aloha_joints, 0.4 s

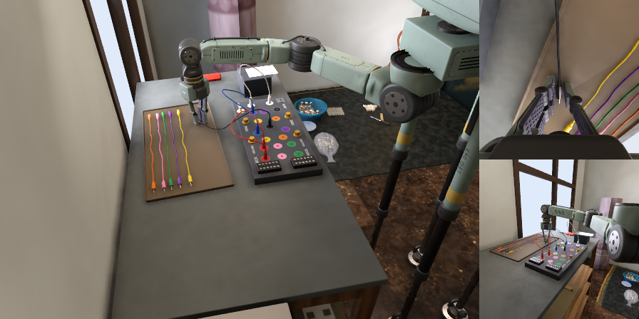R joints 64 92 -85 64 89 -96 -120, 774 -342 22, 0 0 -100, 86 50 0, 15. Torso joints 578. Base. Camera 782 781 728, -10 -77 -63, -98 17 -5
[1.116, 1.604, -1.478, 1.118, 1.561, -1.669, -2.096, 0.13, 0.578, 0.000, 0.000, 0.000]

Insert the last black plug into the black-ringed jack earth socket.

[1.117, 1.604, -1.477, 1.121, 1.560, -1.670, -2.095, 0.08, 0.578, 0.000, 0.000, 0.000]
